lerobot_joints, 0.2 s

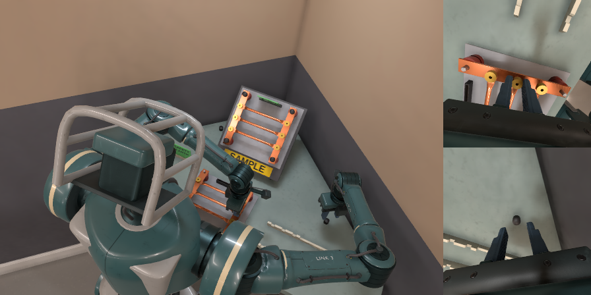R joints 76 60 -95 84 -95 72 -11, 488 -383 59, 1 0 -100, 59 -81 0, 36. L joints 86 -4 -110 90 85 -70 8, 350 -96 65, 0 -1 -100, -100 -5 0, 19. Torso joints 488. Base. Camera -228 -315 1178, 56 28 -78, 47 -88 2
{"right_j1.pos": 76.4, "right_j2.pos": 59.7, "right_j3.pos": -95.3, "right_j4.pos": 83.7, "right_j5.pos": -95.3, "right_j6.pos": 71.6, "right_j7.pos": -10.7, "right_grip.pos": 33, "left_j1.pos": 85.9, "left_j2.pos": -4.0, "left_j3.pos": -109.8, "left_j4.pos": 90.0, "left_j5.pos": 85.4, "left_j6.pos": -70.1, "left_j7.pos": 8.4, "left_grip.pos": 17, "t1.pos": 487.9, "forward.pos": 0.0, "left.pos": 0.0, "turn_left.pos": 0.0}

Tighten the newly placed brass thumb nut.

{"right_j1.pos": 76.2, "right_j2.pos": 59.6, "right_j3.pos": -95.3, "right_j4.pos": 83.5, "right_j5.pos": -95.4, "right_j6.pos": 71.5, "right_j7.pos": -10.7, "right_grip.pos": 33, "left_j1.pos": 86.3, "left_j2.pos": -4.3, "left_j3.pos": -110.5, "left_j4.pos": 89.8, "left_j5.pos": 85.9, "left_j6.pos": -69.6, "left_j7.pos": -21.5, "left_grip.pos": 0, "t1.pos": 489.3, "forward.pos": -0.1, "left.pos": 0.0, "turn_left.pos": 0.0}
